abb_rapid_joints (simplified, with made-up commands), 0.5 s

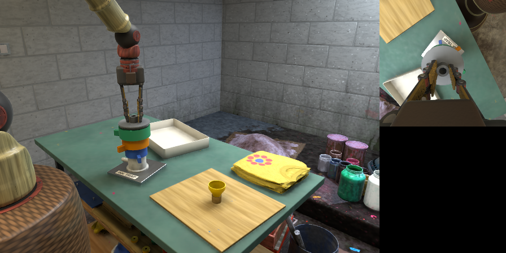R joints -2 2 30 102 0 46 138, 520 19 224, -1 0 -100, -69 72 1, 29. Torso joints 259. Camera -223 -665 539, 81 48 -34, 51 -86 -1
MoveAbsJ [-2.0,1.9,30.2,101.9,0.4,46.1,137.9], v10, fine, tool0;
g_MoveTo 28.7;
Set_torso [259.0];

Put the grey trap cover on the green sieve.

MoveAbsJ [-2.0,2.4,30.9,102.1,0.4,44.6,138.0], v30, fine, tool0;
g_MoveTo 23.1;
